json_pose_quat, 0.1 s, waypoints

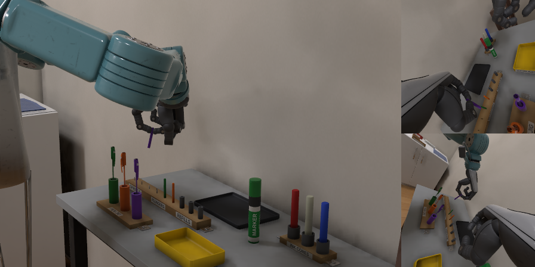R 410 -195 1007, 7 8 -99, 67 73 11, 5, tips 17 32 106, 18 62 108, 6 43 74. L 476 3 970, -9 6 -99, -86 50 11, 0, tips 18 -36 106, 20 -52 108, 7 -44 63. Base. Camera -284 -1341 1384, 54 80 -26, 83 -55 1
{"right": {"position": [0.410, -0.195, 1.007], "rotation": [0.020, 0.361, 0.931, 0.051], "gripper": 0.005, "thumb": [0.017, 0.032, 0.106], "index": [0.018, 0.062, 0.108], "middle": [0.006, 0.043, 0.074]}, "left": {"position": [0.476, 0.003, 0.970], "rotation": [0.022, 0.499, -0.865, -0.048], "gripper": 0.000, "thumb": [0.018, -0.036, 0.106], "index": [0.020, -0.052, 0.108], "middle": [0.007, -0.044, 0.063]}, "base": [0.000, 0.000, 0.000]}

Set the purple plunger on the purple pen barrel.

{"right": {"thumb": [0.017, 0.033, 0.107], "index": [0.018, 0.062, 0.107]}, "left": {"position": [0.452, -0.026, 0.980], "rotation": [0.054, 0.462, -0.879, -0.103], "thumb": [0.018, -0.040, 0.105], "index": [0.019, -0.050, 0.105], "middle": [0.007, -0.045, 0.063]}, "base": [0.000, 0.001, 0.000]}
